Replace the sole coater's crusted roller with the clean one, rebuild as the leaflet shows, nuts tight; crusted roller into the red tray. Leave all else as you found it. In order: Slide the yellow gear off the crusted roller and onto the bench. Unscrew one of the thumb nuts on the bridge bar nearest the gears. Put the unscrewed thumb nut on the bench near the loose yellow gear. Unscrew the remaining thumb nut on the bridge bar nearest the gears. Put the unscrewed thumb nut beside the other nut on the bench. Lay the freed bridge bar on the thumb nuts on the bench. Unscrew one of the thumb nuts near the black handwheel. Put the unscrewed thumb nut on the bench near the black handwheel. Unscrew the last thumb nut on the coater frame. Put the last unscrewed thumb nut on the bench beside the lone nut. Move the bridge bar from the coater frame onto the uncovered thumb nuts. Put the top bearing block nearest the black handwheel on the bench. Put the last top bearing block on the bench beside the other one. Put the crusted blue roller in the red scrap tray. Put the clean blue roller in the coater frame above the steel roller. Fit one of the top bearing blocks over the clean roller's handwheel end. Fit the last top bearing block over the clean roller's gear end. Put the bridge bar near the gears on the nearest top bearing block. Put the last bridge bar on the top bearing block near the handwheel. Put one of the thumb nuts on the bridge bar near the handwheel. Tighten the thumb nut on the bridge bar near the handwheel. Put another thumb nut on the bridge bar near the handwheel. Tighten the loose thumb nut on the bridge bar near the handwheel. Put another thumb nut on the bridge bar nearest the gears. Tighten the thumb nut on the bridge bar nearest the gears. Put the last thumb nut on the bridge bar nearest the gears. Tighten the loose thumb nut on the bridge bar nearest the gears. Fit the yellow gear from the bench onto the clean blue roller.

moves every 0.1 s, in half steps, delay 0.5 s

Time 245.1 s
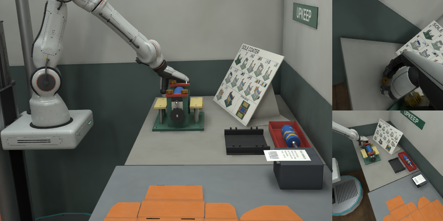C517 R501628704500600500583500556035t521538676i534595678m509594678r486557594l470556585e400498660

Rt500510500i500490500m500494499
Rt500498500m500499499
Rt501504498i499499499m500496498r500500499l501500499
Rt501509497i499498498m500494498r500500496l501500496
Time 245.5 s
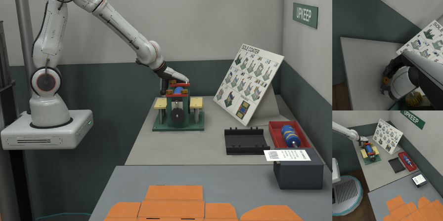C517 R501629703501600500583500556034t521538676i534594678m509594678r486557594l470556585e400498660

Ri499499499m500495499
Rt501510497i499497499m500495498r500500496l501501496
Rm500494498r500500496l501501496
Rr499500496
